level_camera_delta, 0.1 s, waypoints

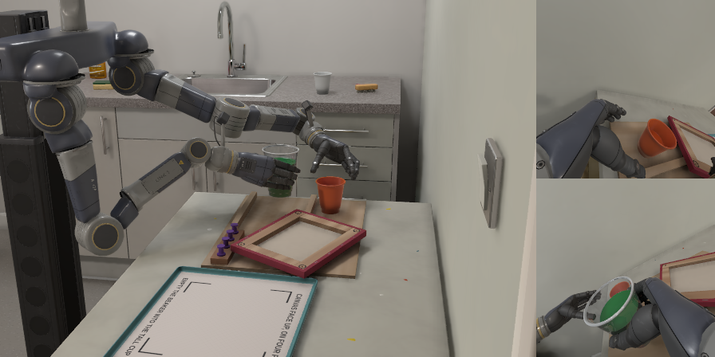R 23 518 1641, 56 41 72, 79 0 -61, 73, tips 14 4 126, 21 95 127, 3 89 126, -12 90 122, -28 92 108. L 171 555 1739, -16 49 -86, -98 0 18, 94, tips 15 7 124, 21 -101 126, 4 -102 125, -13 -102 122, -28 -101 104. Base. Camera 646, -1 31 95, 100 2 0

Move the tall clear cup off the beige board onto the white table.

R524494421500507499485t503511500i500497500m501492499r500499500l500499500 L500500500500500500499t500500500i500500500m500501500l500499500 B500500500
